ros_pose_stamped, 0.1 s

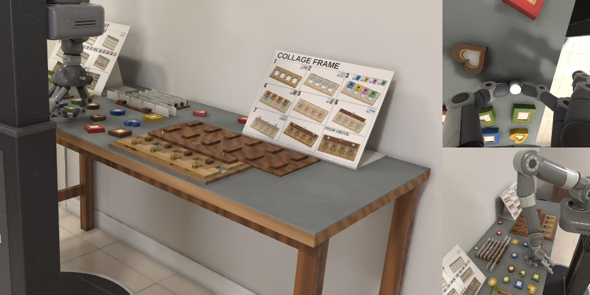R 265 205 14, -9 1 -100, -99 10 9, 20, tips 0 -24 157, 30 113 166, 0 19 159, -30 113 166. Base. Camera -941 -1239 539, 78 54 -32, 58 -81 6
pose: {position: {x: 0.2647, y: 0.2047, z: 0.0138}, orientation: {x: 0.671, y: -0.740, z: -0.032, w: 0.029}}
gripper: {position: 0.0203}
thumb: {thumb_x: 0.0000, thumb_y: -0.0243, thumb_z: 0.1572}
index: {index_x: 0.0303, index_y: 0.1134, index_z: 0.1661}
middle: {middle_x: 0.0000, middle_y: 0.0193, middle_z: 0.1594}
ring: {ring_x: -0.0303, ring_y: 0.1135, ring_z: 0.1656}
base: {forward: 0.0000, left: 0.0000, turn_left: 0.000}

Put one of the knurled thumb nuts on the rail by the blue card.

pose: {position: {x: 0.2683, y: 0.1976, z: 0.0425}, orientation: {x: 0.671, y: -0.740, z: -0.032, w: 0.029}}
gripper: {position: 0.0058}
thumb: {thumb_x: 0.0000, thumb_y: -0.0217, thumb_z: 0.1563}
index: {index_x: 0.0303, index_y: 0.1065, index_z: 0.1705}
middle: {middle_x: 0.0000, middle_y: 0.0157, middle_z: 0.1577}
ring: {ring_x: -0.0303, ring_y: 0.1055, ring_z: 0.1706}
